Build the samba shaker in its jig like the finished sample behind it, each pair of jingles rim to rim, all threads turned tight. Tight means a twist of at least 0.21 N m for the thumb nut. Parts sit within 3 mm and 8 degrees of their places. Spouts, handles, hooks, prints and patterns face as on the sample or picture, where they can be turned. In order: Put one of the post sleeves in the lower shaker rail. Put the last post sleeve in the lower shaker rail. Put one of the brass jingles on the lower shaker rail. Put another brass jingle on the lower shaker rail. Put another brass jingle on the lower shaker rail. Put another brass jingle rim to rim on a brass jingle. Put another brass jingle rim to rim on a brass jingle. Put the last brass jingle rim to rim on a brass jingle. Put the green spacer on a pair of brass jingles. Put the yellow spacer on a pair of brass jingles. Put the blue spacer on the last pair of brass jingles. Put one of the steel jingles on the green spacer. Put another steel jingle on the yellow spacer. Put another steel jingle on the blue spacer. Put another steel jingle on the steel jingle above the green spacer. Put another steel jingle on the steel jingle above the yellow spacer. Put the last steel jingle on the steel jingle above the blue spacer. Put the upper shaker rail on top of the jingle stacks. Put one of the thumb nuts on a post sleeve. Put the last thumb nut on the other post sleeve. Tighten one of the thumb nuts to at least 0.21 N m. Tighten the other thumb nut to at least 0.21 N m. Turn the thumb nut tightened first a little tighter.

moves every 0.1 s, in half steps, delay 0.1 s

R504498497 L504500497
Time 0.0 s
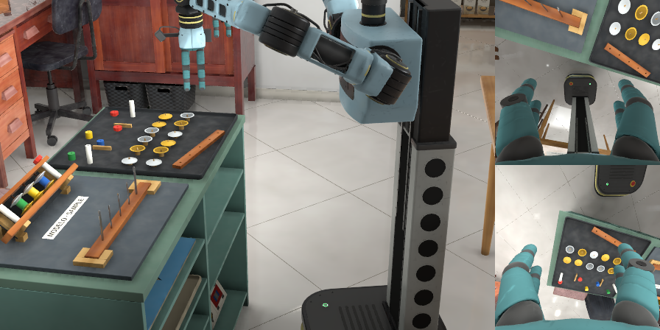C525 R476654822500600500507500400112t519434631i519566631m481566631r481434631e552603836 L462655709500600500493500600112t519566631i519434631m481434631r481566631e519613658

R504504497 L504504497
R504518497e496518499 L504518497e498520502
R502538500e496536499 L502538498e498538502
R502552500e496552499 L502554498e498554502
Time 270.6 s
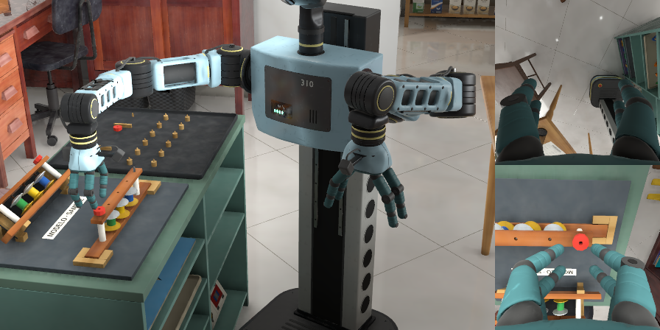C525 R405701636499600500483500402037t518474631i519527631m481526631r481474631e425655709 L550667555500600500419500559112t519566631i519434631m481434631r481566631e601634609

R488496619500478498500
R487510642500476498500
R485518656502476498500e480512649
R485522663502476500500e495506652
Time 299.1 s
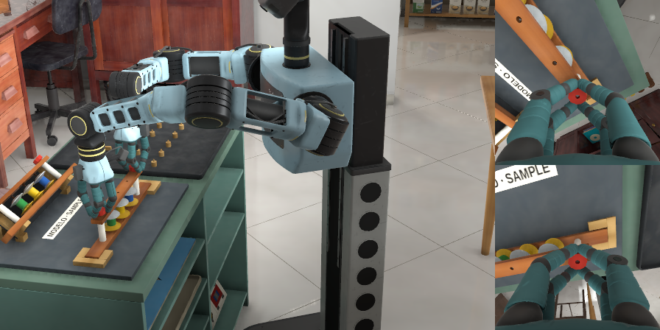C525 R422708690501600500541500591000t519495630i519507630m481506630r481494631e442665763 L409708633500600500567500426000t519506631i519495631m481494631r481506631e478633605

R502498502500610500500t499508497i500486494m500487494r500514494 L502498500500606500500
R502498500500632500500t499506497i500488494m500487493r500514493 L504498499500630502500i500513493
R504498499500638500500t499508496i500486493m500486492r500515492e500500498 L504498499500638502500i500515492m500513493r500486492
R504496499500642500500t499509495i500485492m500484491r500516491 L504498499500640500500t499491496i500517491m500515492r500484491
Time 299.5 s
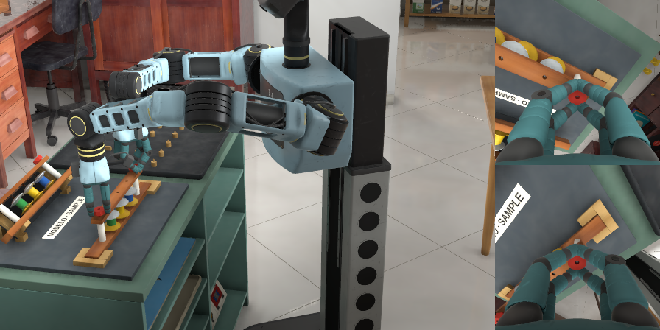C525 R422709691501600500586500551000t519497629i519503629m481503629r481496630e442665763 L409708633500600500514500401000t519503630i519497631m481496630r481504630e478635603

R502496500500642500500 L502498500500640500500t499490495i500518490m500517491r500483490
R502498502500642500500m500485492 L502498500500640500500
R502498502500642500500 L502498500500640500500e497514496
R502498502500642500500 L504498499500640500500
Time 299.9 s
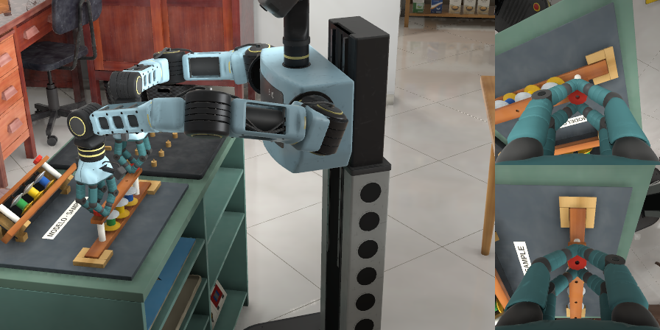C525 R422708690500600499596500472000t519497629i519503629m481503629r481497630e442666763 L409708633500600500437500422000t519502630i519497631m481497629r481503630e478638601

R502498500500642500500e500500498 L504498499500640500500i500519489
R502498502500642500500 L504498499500638500500
R502498500500642500500 L502498500500638502500
R502498502500642500500 L502498500500640502500
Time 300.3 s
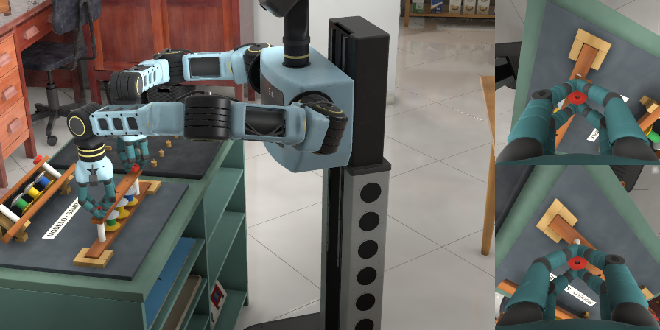C525 R422708690499600500544500410000t519498629i519503629m481503629r481497629e442666763 L409708633501600500400501492000t519502630i519497631m481497629r481503630e478640600

R502498500500642500500e500504498 L502498500500640502500
R502496500500642500500 L504496499500640500500
R504498499500642500500 L504498499500640500500
R504498499500642500500 L504496499500640500500
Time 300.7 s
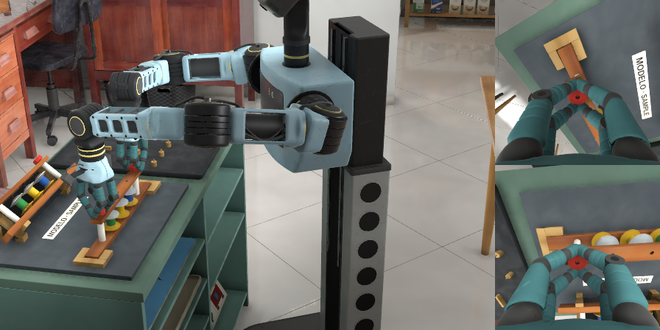C525 R421708690500600500464500407000t519497629i519503629m481503629r481497629e442667763 L409708633500600500426500567000t519502630i519497631m481498629r481503630e478643599

R504498501500642500500e500504498 L502498500500640500500
R502498502500642500500 L502498500500640500500
R502496502500642500500 L502498500500640500500e498506502
R502498500500642500500 L504496499500640500500
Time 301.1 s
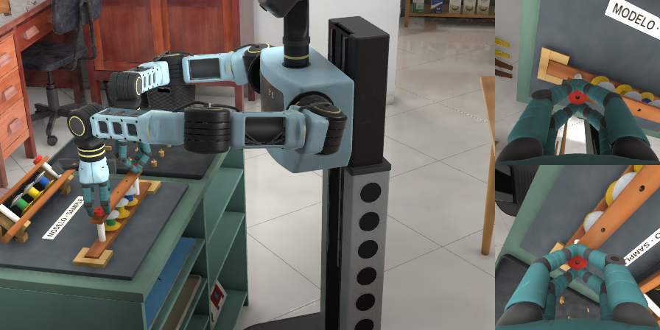C525 R422709691500600501407500464000t519497629i519503629m481503629r481497629e442668763 L409708633500600500498500600000t519502630i519497631m481498629r481504630e477645598

R504498499500642500500 L504496499500640500500
R504498499500642500500e500502498 L504498499500640500500
R502498500500642502500 L502498500500640500500
R502496502500642502500 L502498502500640500500
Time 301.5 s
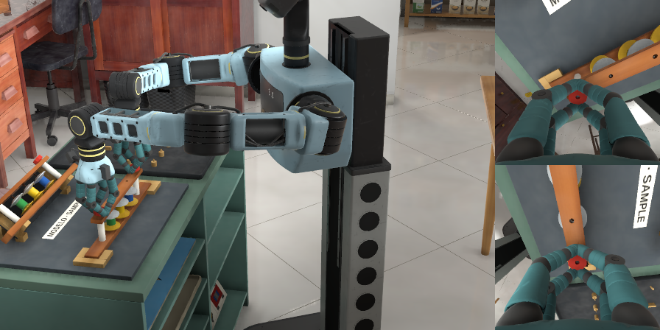C525 R422709690501600500410501544000t519497629i519503629m481503629r481497629e442669762 L409708633500600500572501570000t519502630i519497631m481498629r481504630e478646597

R502496502500642500500 L502496502500640498500
R504498501500642500500 L504498501500638498500
R504498499500618500500 L504498499500614500500
R504498499500574500500e499500496 L504498499500572500500
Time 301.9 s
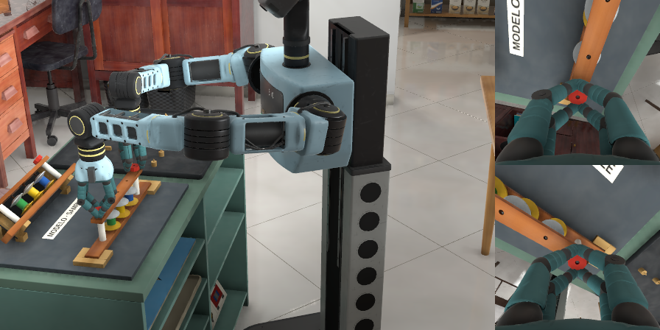C525 R422709691501600500472500596000t519497629i519503629m481503629r481497629e443670762 L409708633500600500600500496000t519502630i519497631m481498629r481504630e477648597

L502498500
Rt499507496i500488493m500487493r500512493 Lt499492496i500516491m500512493r500486492
Rt499506498i500491495m500490495r500509495 Lt499494497i500513493m500509495r500488494
hold
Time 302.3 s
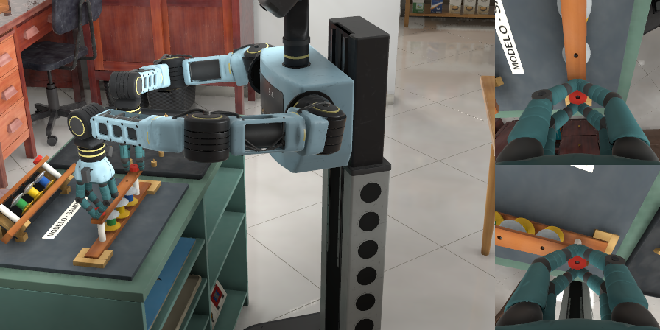C525 R422709690500600500494500600000t519497629i519503629m481503629r481497629e443670762 L409708633500600500597500474000t519502630i519497631m481498629r481504630e477649597

hold
Rr500510495 Lm500510495
Ri500490495
R502496502
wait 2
R504494499t499504498i500492496m500492496r500509496 L504494499t499496498i500511494m500508496r500490495
R504492499502492500500t499497500i500501499m500500499r500500499 L504492499500492500500t499503500i500501498m500499499r500499498
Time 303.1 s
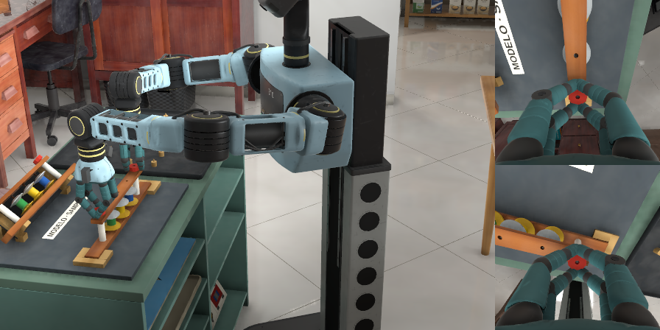C525 R422708691500600500493500600000t519497630i519503629m481503629r481497630e443670762 L409708633500600500597500475000t519502630i519497631m481497630r481504630e477649597

R504492499500450500500t499489501i500510501m500510501r500490501 L502494500500452500500t499512501i500490500m500489501r500509500
R504494501500404500500t499486501i500514502m500514501r500487501 L502496500500404500500t499514502i500486501m500486502r500513501
R504498501500368500500t499486502i500514502m500515502r500486501 L502498500500370500500t500514501i500485501m500486501r500514501e498490509
R502498502500352500500t500490500i500511501m500512501r500491500 L504498499500354500500t500510501i500489501m500492501r500512501
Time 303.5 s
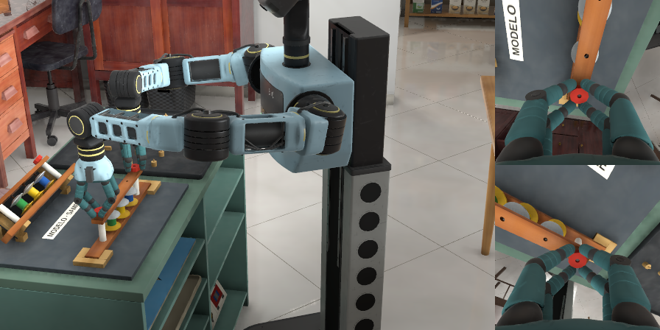C525 R422708691501600500461500592009t518487631i519512630m481512630r481488631e443670762 L409708633500600500600500507009t518514631i519488631m481488631r481511630e477648597

R502500500500348500500t500497500i500505500m500505500r500497500e498490500 L504498499500350500500t500503500i500496500m500497500r500505500
R502500500500348500500t500501500i500501500m500501500 L502500500500350500500t500499500r500501500
R502500500500348500500i500498500m500498500 L502500500500350500500i500501500r500498500
R502498500500346500500 L502500502498350500500t500498500
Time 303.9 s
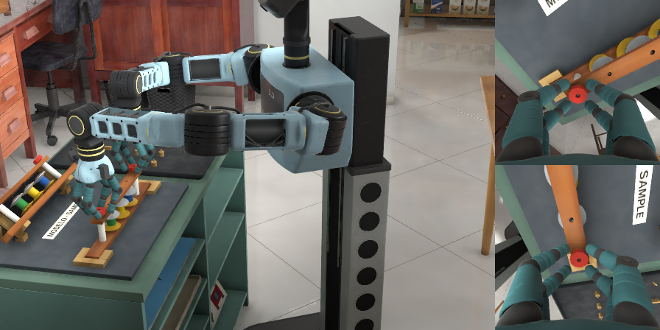C525 R422708691500600501404500529021t518482631i519519631m481519631r481482631e442668762 L409708633501600500559500581021t519519631i519482631m481483631r481519631e477647598

R502500500500346500500 L504498501498350500500i500501500
R502500500500348500500e500492502 L504498499498350500500e501488506
R502500500500348500500 L502498500500350502500
R502498500500348500500 L502500500500350502500
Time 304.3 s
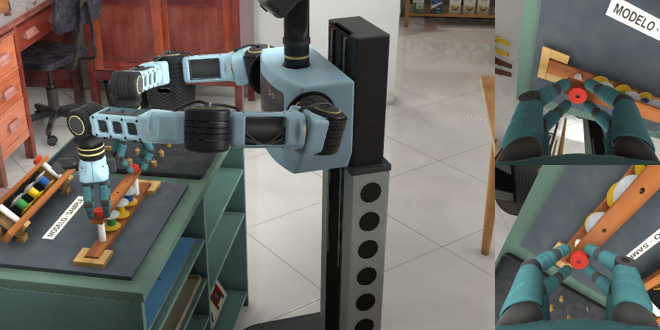C525 R422708691500600501417500444018t518483631i519517631m481517631r481483631e442668762 L409708633501600500476500597019t519517631i519483631m481483631r481517631e477645598

R502498502500346500500 L502500502500350500500
R502498502500348500500 L502500500500350500500e498486511
R502500500500348500500 L502498500500348500500
R502500500500348500500 L502498500500348500500
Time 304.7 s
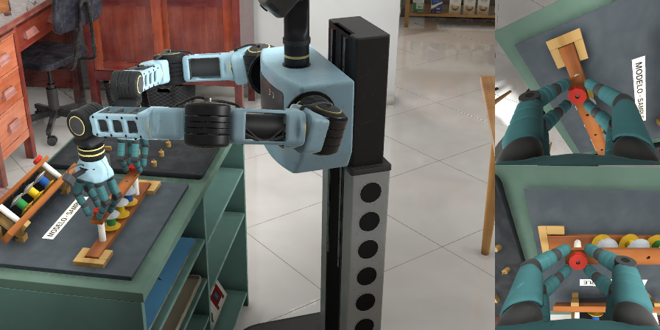C525 R422708691500600500492500400018t518483631i519517631m481517631r481483631e442667763 L409708633500600500410500543019t519517631i519483631m481483631r481517631e478643599

R502500500500346500500e500494502 L504498499500350500500
R502500500500346500500 L502498500500350500500
R502498500500348500500 L502500500500350500500
R502498500500348500500 L502500502500350500500
